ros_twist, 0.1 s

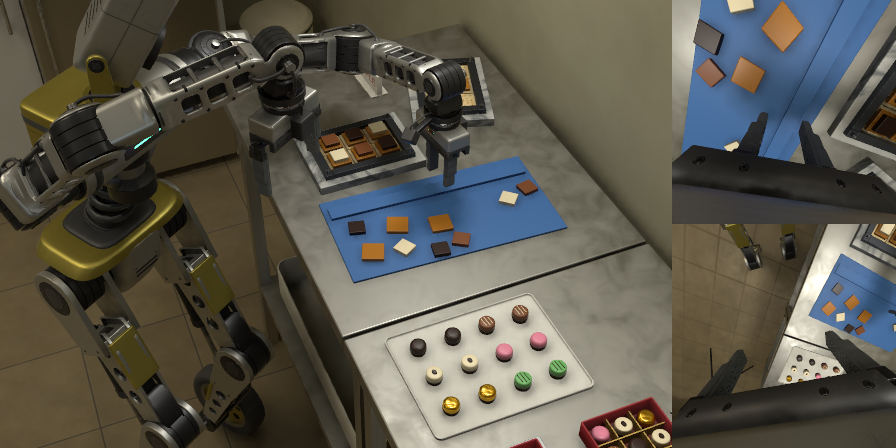R 403 22 315, 0 0 -100, 0 100 0, 110. L 460 384 70, 0 -1 -100, -91 42 0, 44. Base. Camera 1203 -876 1329, -45 57 -69, 81 59 -4

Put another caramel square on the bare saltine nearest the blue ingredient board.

right_twist: {linear: {x: 0.000, y: 0.000, z: 0.000}, angular: {x: 0.00, y: 0.00, z: 0.00}}
right_gripper: {position: 0.110}
left_twist: {linear: {x: 0.105, y: -0.151, z: -0.012}, angular: {x: 0.02, y: -0.02, z: -0.71}}
left_gripper: {position: 0.044}
cmd_vel: {linear: {x: 0.000, y: 0.000}, angular: {z: 0.00}}
